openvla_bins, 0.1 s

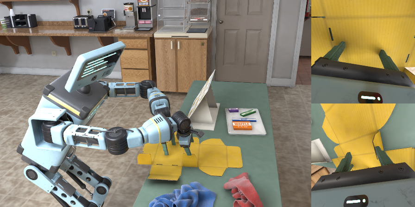R 176 221 1600, 28 68 68, -23 74 -64, 70. L 81 249 1755, 19 92 34, -41 39 -83, 100. Base. Camera 952, -5 -91 -40

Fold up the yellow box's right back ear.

129 130 137 135 125 122 167 128 128 128 128 128 128 233 128 128 128
